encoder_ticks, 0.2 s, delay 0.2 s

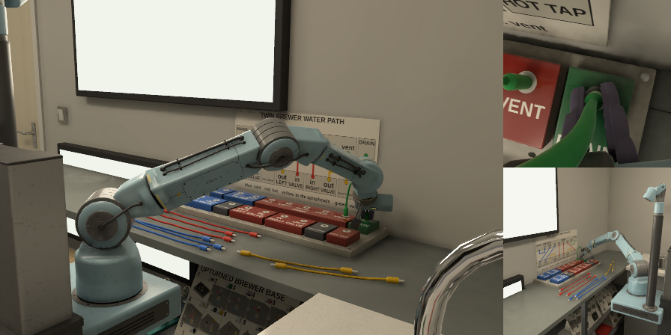R joints 47 62 33 60 -6 44 -73, 734 -325 63, 61 21 -77, 35 -94 2, 12. Torso joints 540. Base. Camera -575 -856 474, 79 58 -19, 59 -81 2
2587,2755,2422,2733,1984,2545,1220,12,540,0,0,2048

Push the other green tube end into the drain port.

2580,2748,2409,2725,1974,2575,1227,0,538,0,0,2048
